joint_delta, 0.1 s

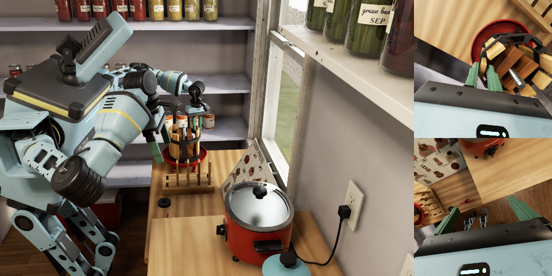R joints 116 47 -58 115 -86 115 -113, 443 -234 490, 26 0 -97, 0 -100 0, 110. L joints 100 74 -89 87 -92 79 -49, 467 521 203, 1 -2 -100, -88 -47 0, 20. Torso joints 453. Base. Camera 638 -1146 1004, -6 89 -46, 100 8 1

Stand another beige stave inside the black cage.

L500500500500501500500506 B500500500
